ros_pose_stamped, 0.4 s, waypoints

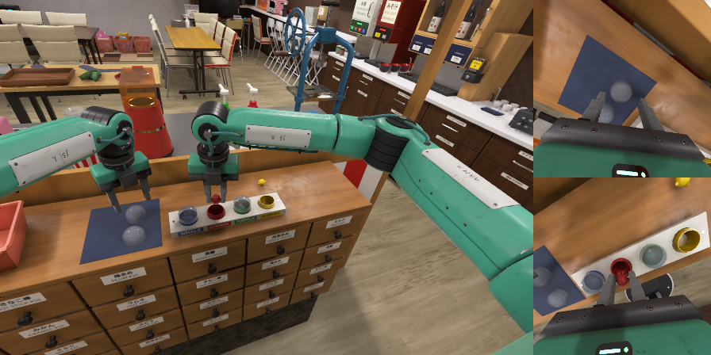R 650 -24 79, 1 -1 -100, -36 -93 0, 25. L 734 167 58, 0 -1 -100, 28 -96 1, 61. Camera 183 110 525, 68 -40 -61, -45 -89 9
right_pose: {position: {x: 0.6498, y: -0.0243, z: 0.0792}, orientation: {x: 0.983, y: -0.184, z: 0.007, w: 0.003}}
right_gripper: {position: 0.0250}
left_pose: {position: {x: 0.7341, y: 0.1671, z: 0.0579}, orientation: {x: 0.990, y: 0.144, z: 0.001, w: 0.003}}
left_gripper: {position: 0.0610}

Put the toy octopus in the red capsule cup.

right_pose: {position: {x: 0.6501, y: -0.0237, z: 0.0692}, orientation: {x: 0.983, y: -0.185, z: 0.007, w: 0.003}}
right_gripper: {position: 0.0221}
left_pose: {position: {x: 0.7348, y: 0.1676, z: 0.0512}, orientation: {x: 0.990, y: 0.144, z: 0.001, w: 0.002}}
